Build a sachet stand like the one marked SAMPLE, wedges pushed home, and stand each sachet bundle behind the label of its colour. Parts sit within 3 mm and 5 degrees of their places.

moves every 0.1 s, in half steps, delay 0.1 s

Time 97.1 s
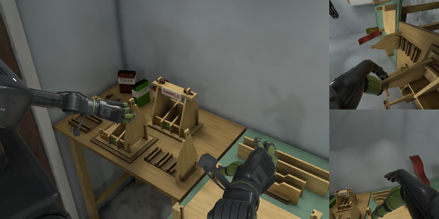C537 R535647398482555582584465542096t515488623i521606624m504606625r487607622l472604602e510677289 L458712522556549567421506562002t514462624i523445626m506444625r490457555l478458551e348653485

L500500498
hold
hold
hold
L499502496
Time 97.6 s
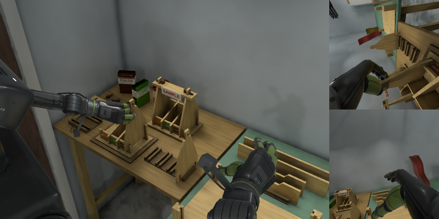C537 R535647398482555582584465542096t515488623i521606624m504606625r487607622l472604602e510677289 L458713522556549567421506562002t514462625i524445626m505444625r490457555l478458551e349654485

L499508496
L500512498
L500510498
L500510498
L498510498502500502500
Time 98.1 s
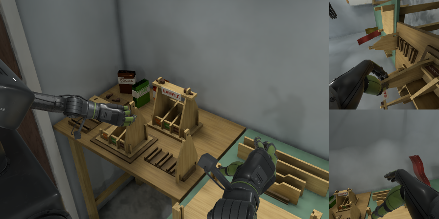C537 R535647398482555582584465542096t515488623i521606624m504606625r487607622l472604602e510677289 L458716522556549567421506562002t514462625i524445626m505444625r490457555l478458551e349656485

L500504498
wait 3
Lt502488496i498506498m500506498
Lt501500500i500501500m500501500
Lt500502500i500498500m500498500
Lt500504500i500496500m500496500
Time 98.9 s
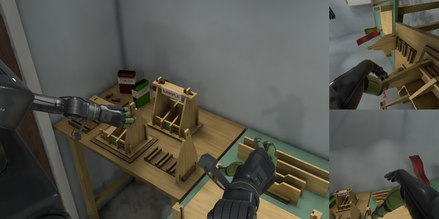C537 R535647398482555582584465542096t515488623i521606624m504606625r487607622l472604602e510677289 L458717522556549567421505562005t514464625i524445626m505444625r490457555l478458551e349657485

Lt501505500i500492500m500493500r500501502l500501501
Lr500502506l501503503
Lt501502500i500497500m501498500r500501504l501503504
Lr500503504l501501505
Lr500501505l500500504
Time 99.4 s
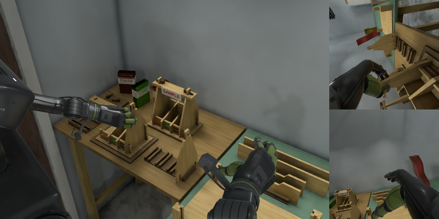C537 R535647398482555582584465542096t515488623i521606624m504606625r487607622l472604602e510677289 L458717522556549567421505562017t515469625i524437626m506437625r490459560l479461554e349657485

Ll500501503
L492492490r500499503l500501502
L480482476r500500502l500500502
L472476465
L472474465
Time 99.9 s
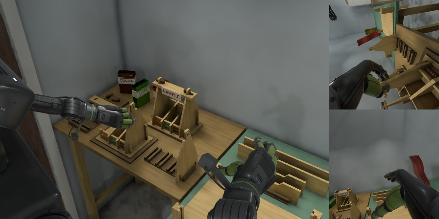C537 R535647398481555582584465542096t515488623i521606624m504606625r487607622l472604602e510677289 L455715519556549567421505561016t515469625i524438626m506438625r490460566l478461559e347656484

L474478467
L485484479
L494492489
hold
hold
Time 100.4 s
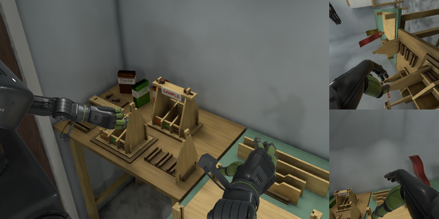C537 R535647398482555582584465542096t515488623i521606624m504606625r487607622l472604602e510677289 L451711513556549567421505561016t515469625i524438626m506438625r490460566l478461559e340654480

hold
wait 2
L505494495
L513486487498502498500
L524476478497504497500
L533466472497504497500
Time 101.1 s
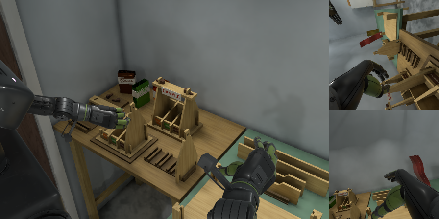C537 R535647398482555582584465542096t515488623i521606624m504606625r487607622l472604602e510677289 L453709512557549566422506562016t515469625i524438626m506438625r490460566l478461559e340655480

L539458465497506497500
L543450456497508497500
L545448451497510497500
L543446445497512497500
L539446444500512498500
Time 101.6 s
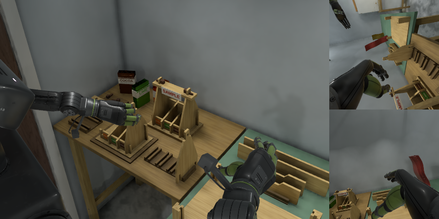C537 R535647398482555582584465542096t515488623i521606624m504606625r487607622l472604602e510677289 L465697501563549561427510567016t515469625i524438626m506438625r490460566l478461559e344655483

L533448446500512498500
L526454449500510498500e519496510
L519462457502510500500
L513470466502508500500
L508482480500506500500
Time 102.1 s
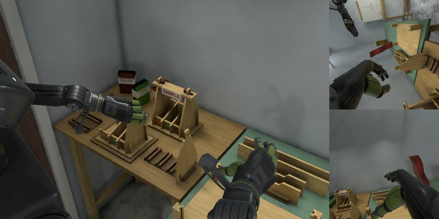C537 R535647398482555582584465542096t515488623i521606624m504606625r487607622l472604602e510676289 L473685488569548555434510574016t515469625i524438626m506438625r490460566l478461559e350655485

L504490489
hold
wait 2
L498498500
L502498510502498500500
L509500523502494502500
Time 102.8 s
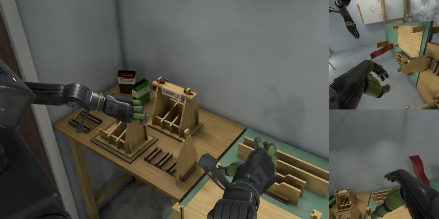C537 R535647398482555582584465542096t515488623i521606624m504606625r487607622l472604602e510676289 L474684486570548553435510575016t515469625i524438626m506438625r490460566l478461559e351656486

L516502535500490502500
L523504550499488504500
L530506561499486504500
L534508568497482507500
L537512574494480510500
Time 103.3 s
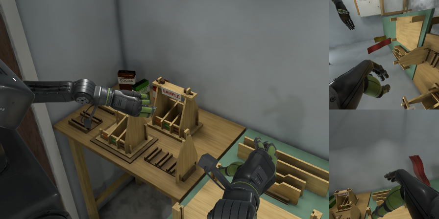C537 R535647398482555582584465542096t515488623i521606624m504606625r487607622l472604602e510676289 L479685498563550559428508569016t515469625i524438626m506438625r490460566l478461559e357660488

L539514575492480510500e563530509
L542518571490482510500e571534505
L545522564487482513500e580534501
L547524555485484516500e588528499
L550530540481486516500e593522496
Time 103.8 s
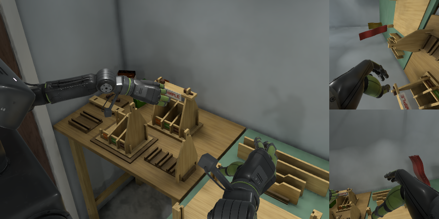C537 R535647398482555582584465542096t515488623i521606624m504606625r487607622l472604602e510676289 L490691518546561564417506555016t515469625i524438626m506438625r490460566l478461559e375668490

L551532526477490517500e596516491
L551532509474494520500e597508487
L551532491474498520500e597502483
L550528475474502520500e594496479
L547526461473506518500e589492476
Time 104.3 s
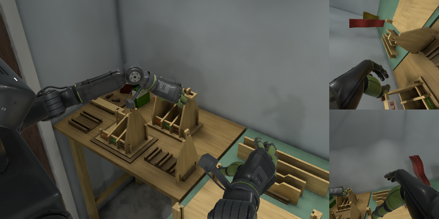C537 R535647398482555582584465542096t515488623i521606624m504606625r487607622l472604602e510676289 L504702523529581551412501548016t515469625i524438626m506438625r490460566l478461559e401671487

L543522452473508518500e584490471
L537518445475510516500
L532514442477510515500
L526512443479510515500
L519506449482510512500
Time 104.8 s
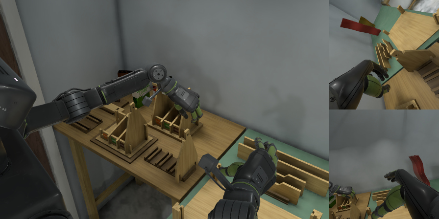C537 R536647398482555582584465542096t515488623i521606624m504606625r487607622l472604602e510676289 L515709509517595527416499555016t515469625i524438626m506438625r490460566l478461559e421668480

L513504456486510509500
L509502465489508506500
L505500476493504504500
L499498488
L497498495498500500500
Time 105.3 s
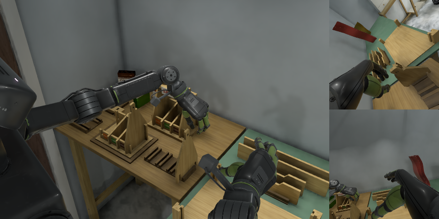C537 R536647398482555582584465542096t515488623i521606624m504606625r487607622l472604602e510676289 L519711498511598514421500561016t515469625i524438626m506438625r490460566l478461559e431665475

hold
hold
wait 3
L494498501
hold
hold
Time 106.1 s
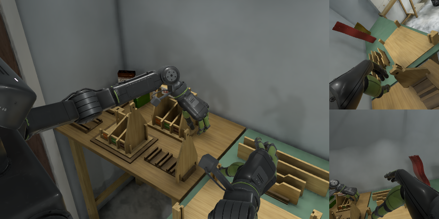C537 R536647398481555582584465542096t515488623i521606624m504606625r487607622l472604602e510676289 L519711498510599514421500561016t515469625i524438626m506438625r490460566l478461559e431665475

hold
L489510494t500502500i500498500m500498500
L479522488498500498500
L476528483
L477526480
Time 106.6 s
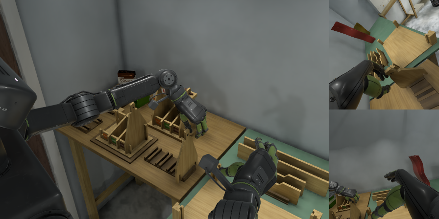C537 R536647398481555582584465542096t515488623i521606624m504606625r487607622l472604602e510676289 L517714496511599513421501561019t515470625i524436626m506436625r490460566l478461559e428668476

L479526480
L482524482
L489514486
L495504495
hold
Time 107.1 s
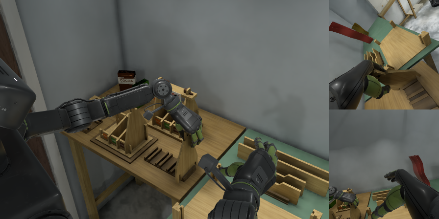C537 R535647398481555582584465542096t515488623i521606624m504606625r487607622l472604602e510676289 L513720492511599513421501561020t515471625i524436626m506436625r490460566l478461559e421676477

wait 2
Lt500493500i500506500m500505500
hold
Lt500493500i500507500m500505500
Lt500494500i499507500m500505500
Lt500494500i499507500m500505500
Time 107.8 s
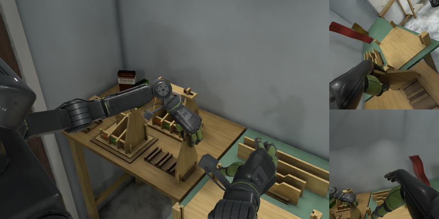C537 R536647398482555582584465542096t515488623i521606624m504606625r487607622l472604602e510676289 L513720492511599513421501561008t515464625i524442626m506441625r490460566l478461559e421676477

Lt500499499i500502499m500505500
Lt501492498i499506498m500503499
Lt502482493i498509496m499506496r500499498l501500498
Lt503474490i497512496m499509495r500500497
Lt503473489i497513495m499510495l501499497
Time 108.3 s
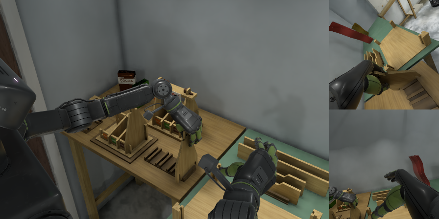C537 R536647398481555582584465542096t515488623i521606624m504606625r487607622l472604602e510676289 L513720492511599513421501561004t515463625i524445626m506444626r490460566l479461559e421676477

L496490499t503475490r500500497
L496478499i497514494r500500497l500500498
L498466500l500500498
L498462500r500500497l500500498
L496470499
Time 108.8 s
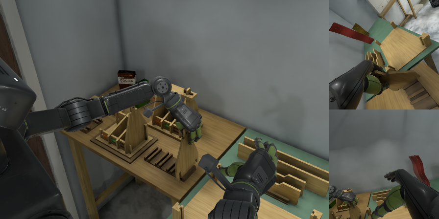C537 R536647398481555582584465542096t515488623i521606624m504606625r487607622l472604602e510676289 L513716492511599513421501561002t515462625i524445626m506444625r491460561l479460555e421675477

L498482498r499500497l500499498
hold
hold
Lr500499499l500499498
hold
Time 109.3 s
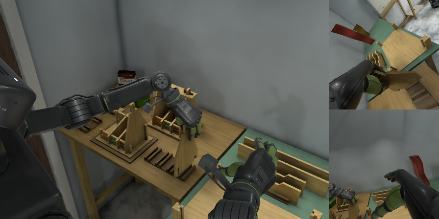C537 R536647398481555582584465542096t515488623i521606624m504606625r487607622l472604602e510676289 L513713492511599513421501561002t514462625i524445626m506444625r490460557l478459552e421673478

hold
L496478501498492500500m500510494r500498499
L494456501498482498500
L491434504495474497500
L489424505493466497500
L485420507493462497500
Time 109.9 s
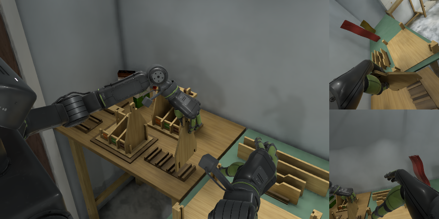C537 R536647398481555582584465542096t515488623i521606624m504606625r487607622l472604602e510676289 L512702492510599511413503549002t514462625i524446626m507444625r490458556l478458551e419672480

L481424508494462499500
L478426513494462499500
L474428514494462499500
L471436517494462499500
L467438519494462499500
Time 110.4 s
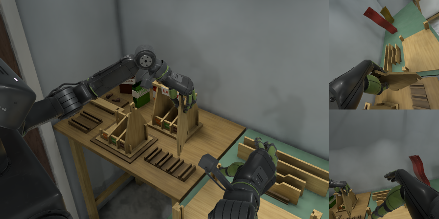C537 R536647398481555582584465542096t515488623i521606624m504606625r487607622l472604602e510676289 L507683495507599509401506515002t514462625i524446626m507444625r490458556l478458551e413667484

L464442520494462499500
L462446521496462499500
L460450523496462499500
L457452526494462501500
L455458526494462501500t505475489r500499499
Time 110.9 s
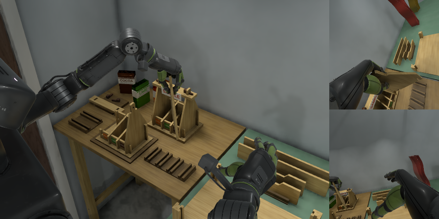C537 R535647398481555582584465542096t515488623i521606624m504606625r487607622l472604602e510676289 L497669501505600506403507478002t514462625i524446626m507444625r490458556l478458551e408662488

L453462527496462501500
L451466527496462501500
L449468530496462501500
L449472530496464501500
L449476530497462503500
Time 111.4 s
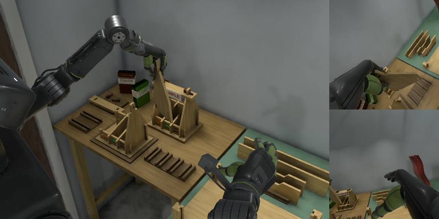C537 R535647398481555582584465542096t515488623i521606624m504606625r487607622l472604602e510676289 L485660509503600503416504445002t515462625i524445626m507444625r490457555l478458551e403658491

L447482530497462503500
L447484530497462503500
L447488530497462503500
L445490531497462503500
L445494531497462503500e471486506
